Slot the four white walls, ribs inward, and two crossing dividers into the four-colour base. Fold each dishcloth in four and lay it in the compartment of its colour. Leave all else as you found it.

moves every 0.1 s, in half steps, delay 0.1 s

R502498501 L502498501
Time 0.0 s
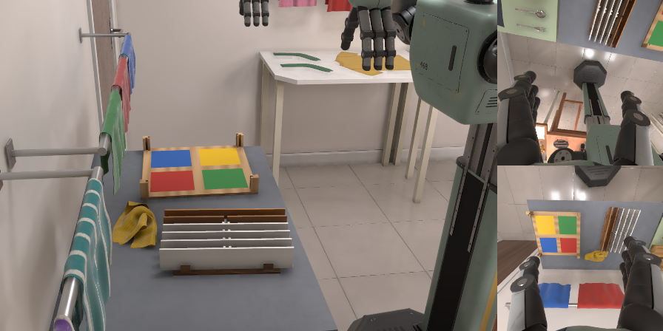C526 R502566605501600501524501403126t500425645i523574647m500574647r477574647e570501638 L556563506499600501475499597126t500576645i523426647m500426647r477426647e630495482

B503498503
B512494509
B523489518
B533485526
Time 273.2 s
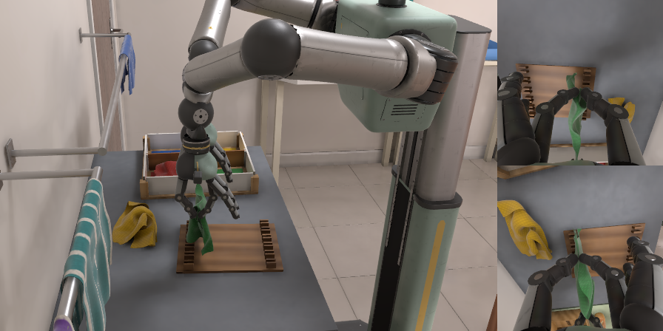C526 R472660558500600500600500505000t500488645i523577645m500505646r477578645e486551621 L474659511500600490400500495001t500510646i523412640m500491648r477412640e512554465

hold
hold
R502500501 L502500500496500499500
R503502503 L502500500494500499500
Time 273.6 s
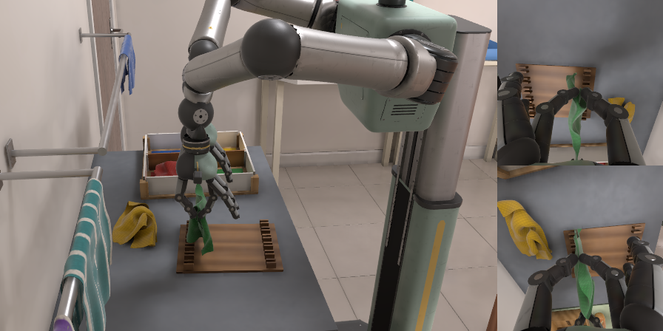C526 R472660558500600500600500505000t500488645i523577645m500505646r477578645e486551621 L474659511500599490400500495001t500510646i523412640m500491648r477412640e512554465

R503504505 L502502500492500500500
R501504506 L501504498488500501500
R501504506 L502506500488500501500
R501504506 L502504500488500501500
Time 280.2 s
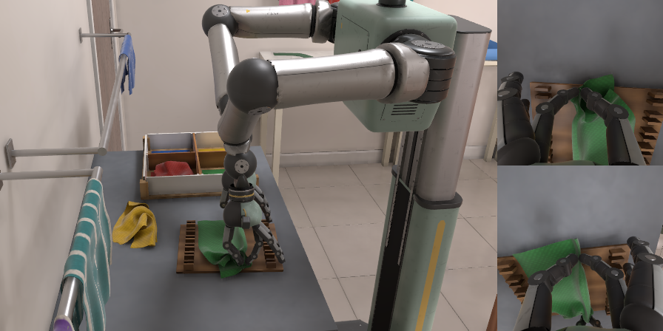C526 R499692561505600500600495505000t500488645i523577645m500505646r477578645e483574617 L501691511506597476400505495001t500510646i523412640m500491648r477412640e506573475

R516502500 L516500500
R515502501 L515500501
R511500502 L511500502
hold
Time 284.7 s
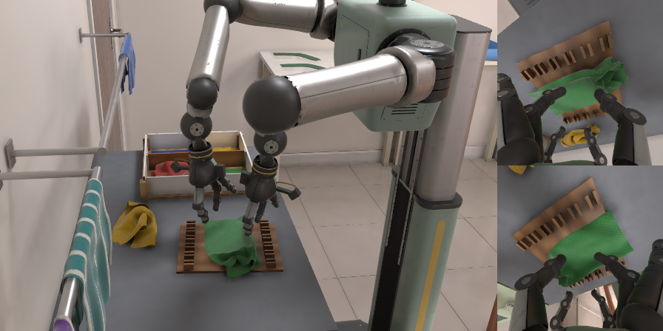C526 R480679542514599495538499593043t500469645i523602629m500530647r477602629e486559603 L507678529486599505463500407044t500532645i523399631m500470647r477397629e513576459

R493502479497464497500e505520470 L491502523501464504500e481490542
R494504483500466498500e506518466 L491500523501466504500
R494502483500470498500e505518470 L492502520500470502500
R496500484500474498500e506514472 L495502515500474502500
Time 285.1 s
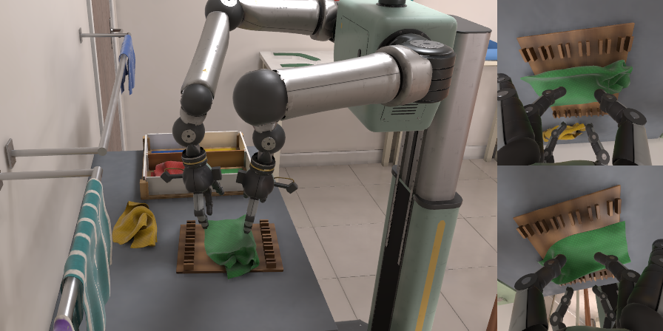C526 R478680537518598499508499600043t500469645i523602629m500530647r477602629e487562596 L504679534482598502492500400044t500532645i523399631m500470647r477397629e509575468

R497500488500482500500e505512478 L496500511500482502500
R499500494500488500500e503514487 L498500509500488502500
R501500498
hold
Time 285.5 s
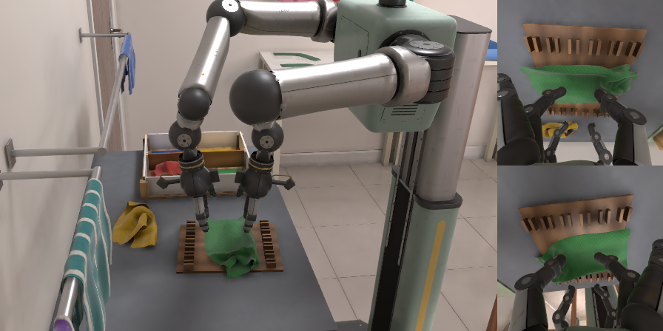C526 R477680535519598501495500600043t500469645i523602629m500530647r477602629e488565592 L503679536481598500505501400044t500532645i523399631m500470647r477397629e507577472

hold
L502498501
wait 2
R502502501500498500500t500501500m500498500 L500502502498498500500t500499500m500503500
R504504501500498498500 L500506500t500495499i500500499m500508498r500502502
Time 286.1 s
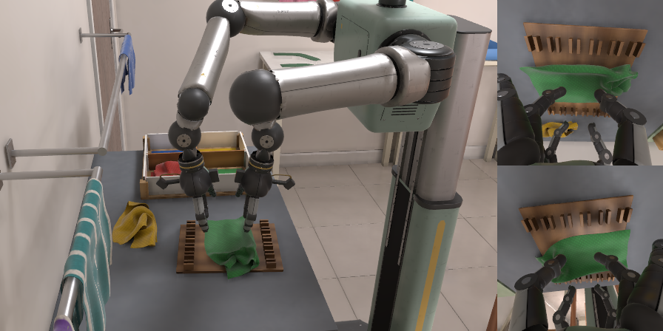C526 R477680535519598501495499600043t500469645i523602629m500530647r477602629e488565592 L503679536481598500505501400044t500532645i523399631m500470647r477397629e507577472

R506508499500498498500 L500508500500498502500t500499500i500499499m500502500r500501500
R508510498501498498500 L498510500503496503500t500499500i500497497m500499500
R510514498501496498500e504526489 L498514499501496504500i500497498r500499499
R510516498501494496500e502532489 L496518499501496504500i500496496r500496496
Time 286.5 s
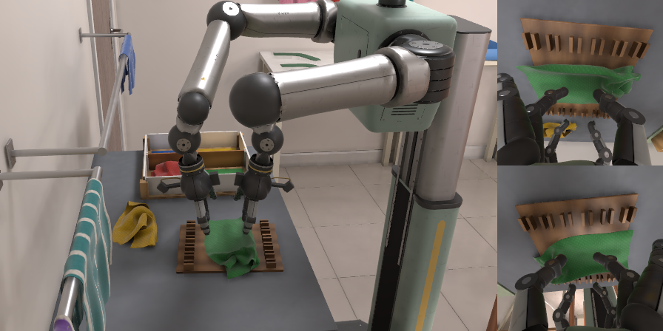C526 R478682534521598502493499600041t500470645i523602629m500528647r477602629e489567590 L502681536480598500507501400038t500530645i523400632m500474646r477400632e507578472

R510516498501496496500e503530487 L496518501501496504500i500498498r500496496
R509516496501496496500e506528484 L496518499501496504500r500496497
R510516498501496498500e506526484 L498518500501496504500r500498498
R510518500501496498500e505524485 L502518500501496504500r500497497
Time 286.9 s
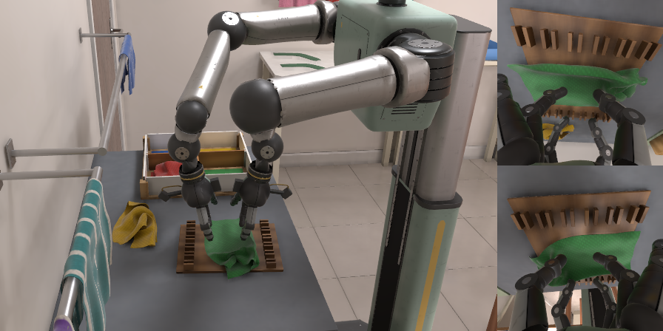C526 R480686533524597504489498599041t500470645i523602629m500528647r477602629e489573588 L500686535477597499511502401040t500530645i523398629m500472646r477399631e507581472

R510518500501498498500e507520486 L504514501r500499499
R513518501e504520491 L509516502
R513516501e503518497 L511514502
R511518502e501526498 L513514503
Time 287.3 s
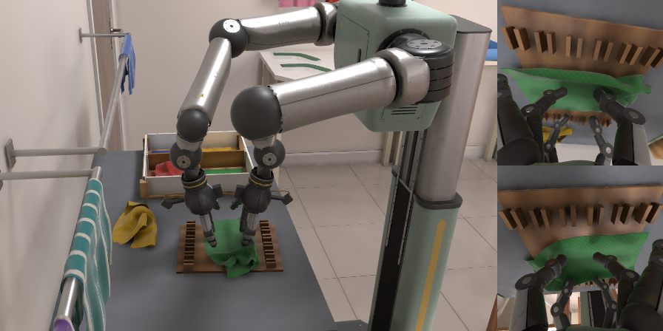C526 R482690533526596506488497599041t500470645i523602629m500528647r477602629e490577586 L501690535476597499512502401040t500530645i523398629m500472646r477397629e507584472

R509514502e501522498 L511512502
R509510502e502518500 L509510502
R507508503e501512498 L509506502
R507506503e501508496 L507504503
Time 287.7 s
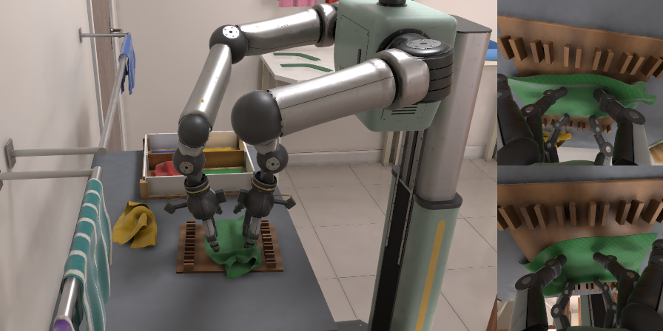C526 R483693533525597505488498599041t500470645i523602629m500528647r477602629e490581587 L503692535476597499512502401040t500530645i523398629m500472646r477397629e508587473

R504502501e501510496
Re501506494
hold
hold
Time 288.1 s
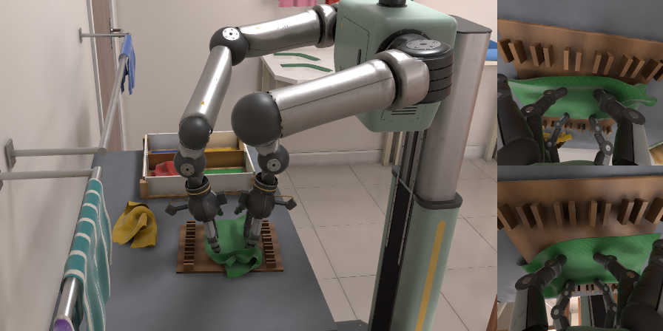C526 R484695533525597506488497599041t500470645i523602629m500528647r477602629e490582587 L503693535476597499512502401040t500530645i523398629m500472646r477397629e508587473

hold
R503500503 L502500501
R503504503 L502502500
R503504503 L500504500
R504504501
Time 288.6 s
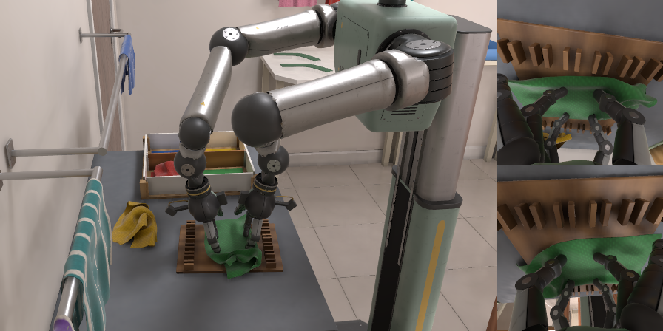C526 R484695533526597505488498599041t500470645i523602629m500528647r477602629e490582587 L503694535476597499512502401040t500530645i523398629m500472646r477397629e508588473

R504504501t500501500 L500502502
L502504501
L500504502
R503504503
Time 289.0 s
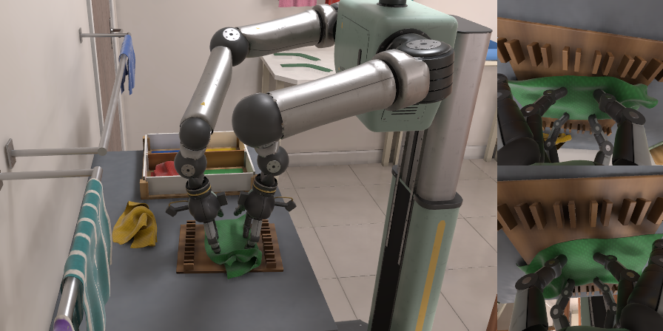C526 R484695533525597505488498599040t500470645i523602629m500528647r477602629e490582587 L503694535476597499512502401040t500530645i523398629m500472646r477397629e508588473

hold
L502502501
Rm500500499
hold
Lt500500501
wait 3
R503504503500500500500m500499501 L500504502498498500500
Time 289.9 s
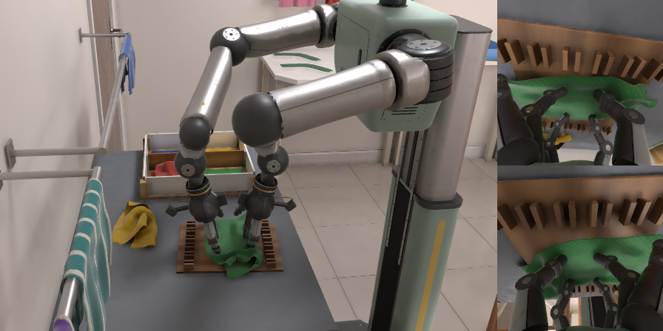C526 R484695533525597505488498599040t500470645i523602629m500528646r477602629e490582587 L503694535476597499512502401039t500530645i523398629m500472646r477397629e508588473

R503504503498500499500
R503504503498500499500 L500502502498498499500
R503504503498500500500 L502502501
Rm500500501
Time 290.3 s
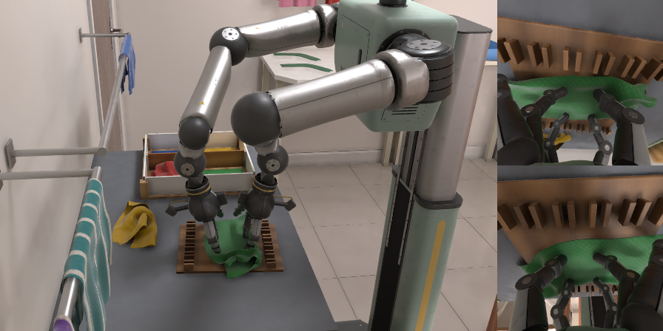C526 R484695533526596503488500599040t500470645i523602629m500528646r477602629e490583588 L503694535476597497513500401039t500530645i523398629m500473646r477397629e507588475

Rt500500499 L502504501m500499501
Rm500501501
L502504500500500500500
Lm500498501
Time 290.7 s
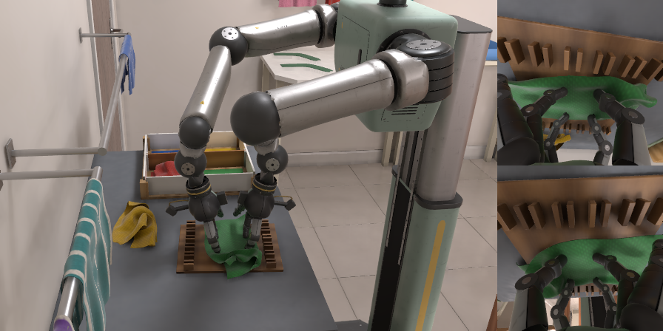C526 R484695533525597503488500599039t500470644i523602629m500527646r477602629e490582588 L503694535476597497513500401039t500530645i523398629m500473646r477397629e507588476

Rt500500501m500502501
Lt500500499
hold
Rm500502502 Lm500498501
hold
Rm500502502 Lm500497501
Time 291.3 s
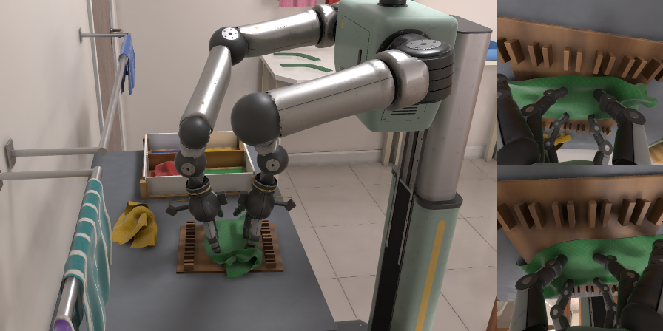C526 R484695533525597503488500599039t500470645i523602629m500527646r477602629e490582588 L503694535476597497513500401039t500530645i523398629m500473646r477397629e507588475

R504504501500500500500
Rm500503501
R502504501500500500500t500501500m500501501 Lm500498501
R502504501t500505500m500496500 Lt500497500m500503500
Rt500506500m500495500 Lt500496500m500504500
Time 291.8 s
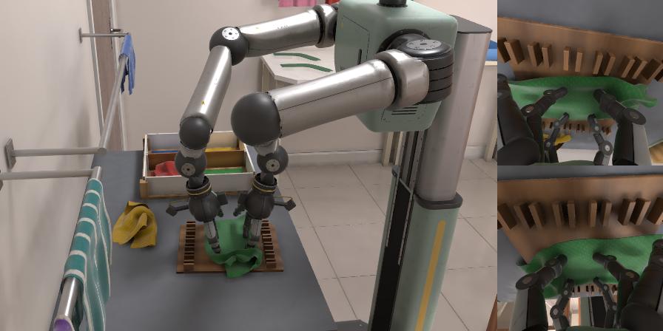C526 R484695533525597504488499599039t500471645i523602629m500527647r477602629e490582588 L503694535476597497513501401040t500530645i523398629m500473646r477397629e507588475

Rm500494500 Lm500504500
R502506501t500506500m500495500 Lt500496500m500504500
Rt500506500m500495500 L502504500t500496500m500504500
R502504501t500506500m500495500 Lt500496500
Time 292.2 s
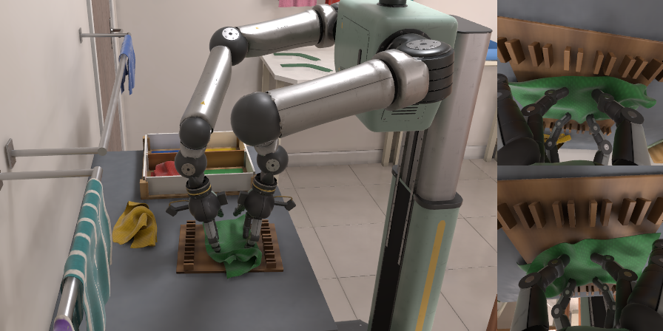C526 R484695533525597504488499599031t500475645i523602629m500524647r477602629e490582588 L503694536476597497513500401035t500527644i523398629m500475646r477397629e507588475

Rt500506499m500495500 Lt500496500m500504500
Rt500506499m500495500 Lt500496501
Rt500506499m500495500 Lm500504501
Rt500505500m500495500 Lt500495500
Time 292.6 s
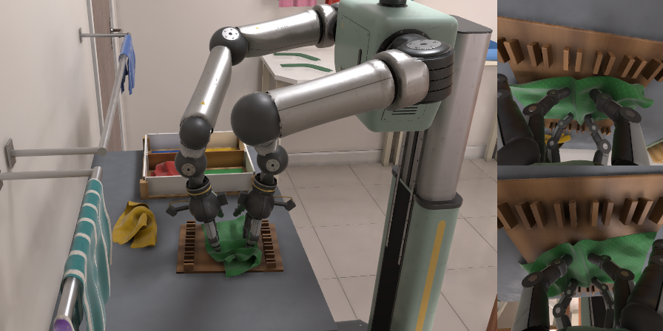C526 R484695533525597504488499599021t500480645i523602629m500519646r477602629e490582588 L503694535476597497513500401028t500524645i523398629m500478646r477397629e507588475

Rt500505500m500496500 Lt500494500m500504501
Rt500504500m500496500 Lm500505500
Rt500505500m500496500 Lt500494500m500505500
R501506504t500505500m500496500 Lt500494500m500505500
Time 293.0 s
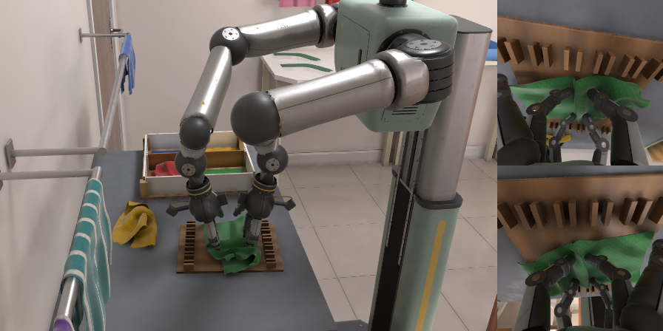C526 R484695533525597504488499599012t500484645i523602629m500514646r477602629e490582588 L503694535476597497513500401021t500520645i523398629m500481647r477397629e507588475

Rt500505500m500496500 L502504501t500494500m500505500
R501504506t500505500m500496500 L501504504500500500500t500494499m500505500
Rt500506499m500496500 L501504504t500494499m500505500
Rt500506499m500495500 Lt500494499m500505500
